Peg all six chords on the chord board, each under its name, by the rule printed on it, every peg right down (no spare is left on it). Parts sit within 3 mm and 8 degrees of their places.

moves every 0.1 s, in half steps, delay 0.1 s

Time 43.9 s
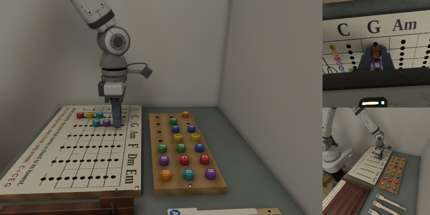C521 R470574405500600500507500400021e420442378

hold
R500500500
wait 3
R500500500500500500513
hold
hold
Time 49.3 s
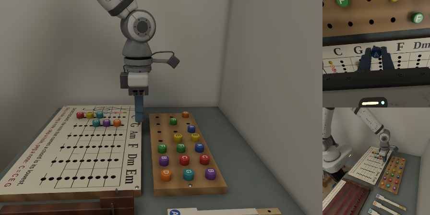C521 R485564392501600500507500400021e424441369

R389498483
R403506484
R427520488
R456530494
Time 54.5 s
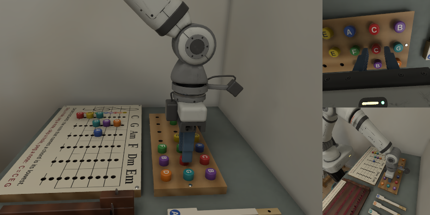C521 R515570359500600500507500400034e441455353

R498512500
R498524500
R498526500
R500516500
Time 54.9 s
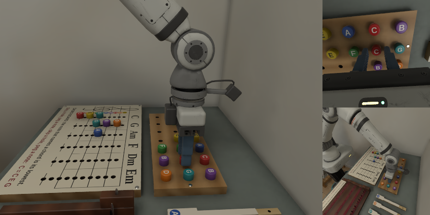C521 R515573359500600500507500400034e442456353

hold
hold
hold
R500500500500500500478
hold
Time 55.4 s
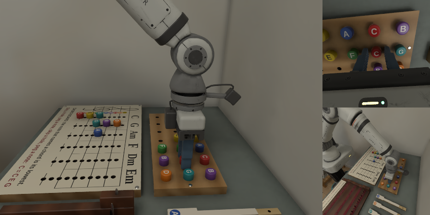C521 R515574359500600500507500400034e442457353

hold
hold
hold
hold
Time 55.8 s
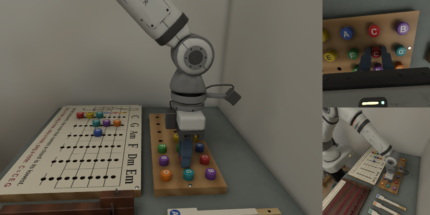C521 R515574359500600500507500400021e443457353

R500490500
R500476500
R494460504
R483448511
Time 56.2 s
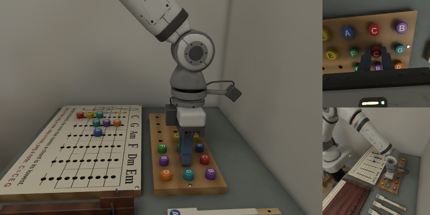C521 R515571359500600500507500400021e442456353

R460454527
R428472546
R405490561
R398498566
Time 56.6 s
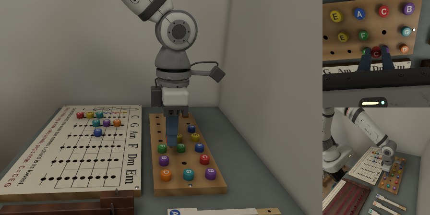C521 R505564365501600500507500400021e434448355

R399500564
R399500564
R398498566
R398498566
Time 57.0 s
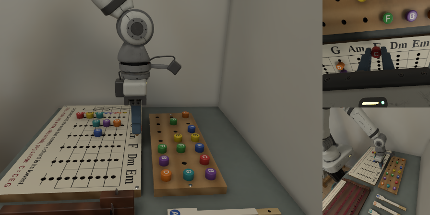C521 R485564378501600500507500400021e423439362

R411508557
R433522541
R462532525
R485530511
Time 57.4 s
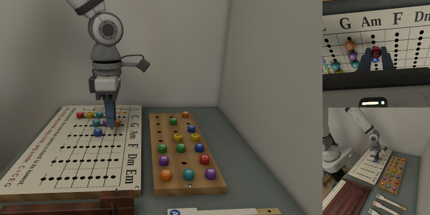C521 R469567389501600500507500400021e415435367

R496520504
R500510500
hold
hold
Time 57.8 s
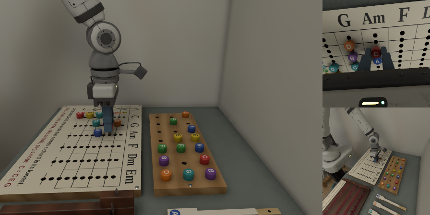C521 R468570390500600500507500400021e417437369

hold
R500500500
R498502498
R498506498
R498510500
R500512500
R500512500
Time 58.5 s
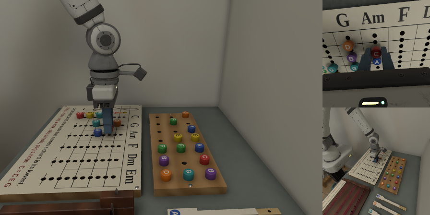C521 R467571389500600500507500400021e417437369

R500512500
R500512500
R500510500
hold
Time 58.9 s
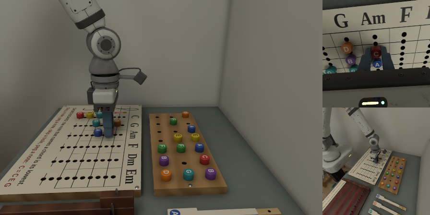C521 R467574390500600500507500400021e419438370

hold
R500500500
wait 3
R500500500500500500513
hold
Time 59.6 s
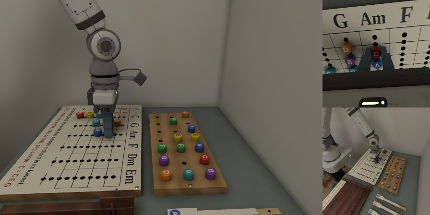C521 R467574390500600500507500400021e419438370

hold
hold
hold
hold
R500494500
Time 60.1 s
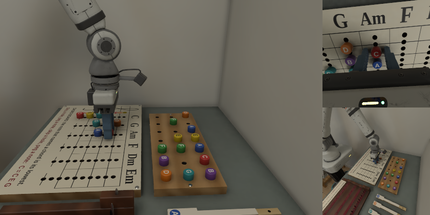C521 R467574390500600500507500400034e419439370

R500478500
R508464499
R524460496
R551468494
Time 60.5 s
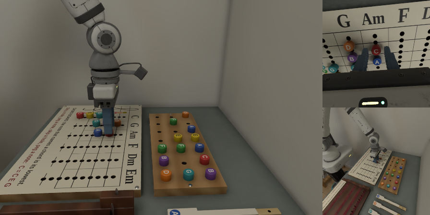C521 R468570389500600500507500400034e417437369

R577482490
R595494488
R603502486
R603502488
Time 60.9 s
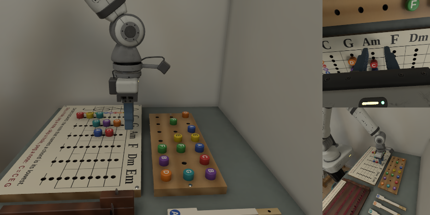C521 R484566387500600501507501400034e422439367

R603500488
R599500488
R589502489
R569506491
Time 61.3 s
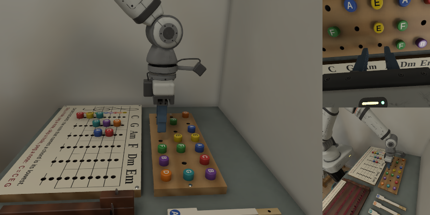C521 R504566385500600500507500400034e433448366

R547514494
R526520496
R512514499
hold
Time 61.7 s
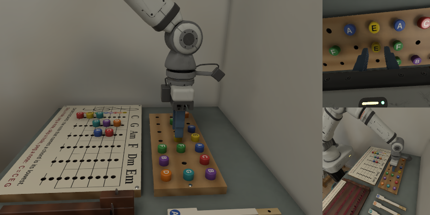C521 R513569383500600500507500400034e439455366

hold
hold
R500512500
R500524498
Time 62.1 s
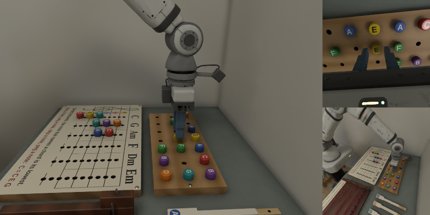C521 R513570384500600500507500400034e440456366

R498526498
R498516500
hold
R500502500
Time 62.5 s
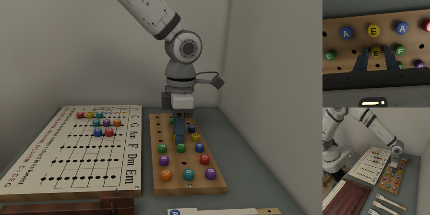C521 R513574383500600500507500400034e441458366

R500500500500500500478
hold
hold
hold
